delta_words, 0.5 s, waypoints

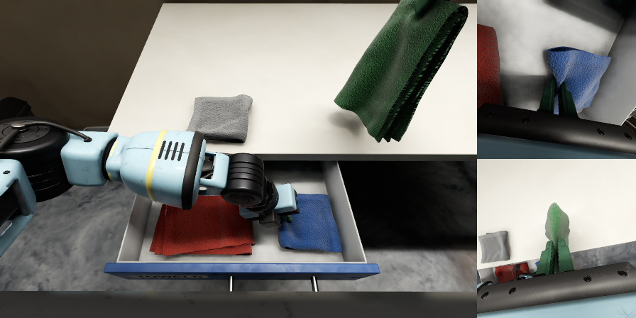R 277 143 367, -1 93 37, 100 0 1, 8. L 107 517 182, 48 88 -1, 88 -48 -1, 9. Base. Head 0 56. Camera 1206, 0 83 56, 100 0 0

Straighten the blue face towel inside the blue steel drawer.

R right 0 close 4 L right 10 up 24 tipleft 1 close 3 B500500500 E500500
